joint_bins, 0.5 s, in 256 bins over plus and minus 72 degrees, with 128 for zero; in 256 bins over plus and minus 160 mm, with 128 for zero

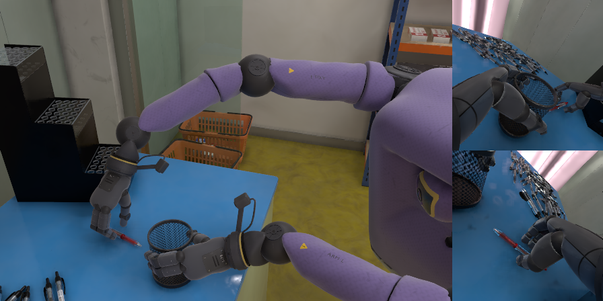R joints -66 145 39 45 161 -39 -52, 727 -388 24, 1 0 -100, 86 50 1, 25, tips 17 20 106, 26 60 106, 7 60 106. L joints 83 -13 -88 57 3 -40 150, 657 -233 65, 29 -87 -40, -95 -32 0, 78, tips 17 8 105, 26 -86 107, 7 -86 107. Torso joints 209. Camera 824 306 607, -40 -76 -51, -89 46 0

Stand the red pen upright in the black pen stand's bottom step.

127 128 128 128 128 129 128 77 128 128 128 128 128 128 128 128 128 128 128 128 128 128 128 128 195 128 128 128 128 128 128 128 128 128 128
